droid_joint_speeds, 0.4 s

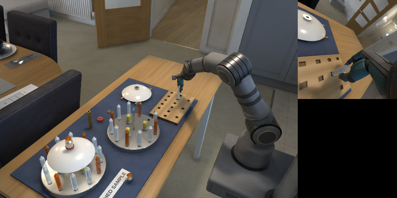R joints -24 32 -60 109 23 22 13, 473 -248 918, 0 0 -100, 56 -83 0, 15, tips 12 20 105, 13 59 106, 5 36 62. Torso joints 508. Base. Camera 143 774 1607, 36 -72 -59, -88 -47 4

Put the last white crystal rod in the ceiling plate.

[-0.01, 0.01, 0.00, -0.01, 0.00, 0.00, 0.01, 0.93, -0.001, 0.015, 0.000, -0.002, -0.013, 0.000, 0.000, 0.000, 0.000, 0.000, 0.000, 0.000, 0.000]
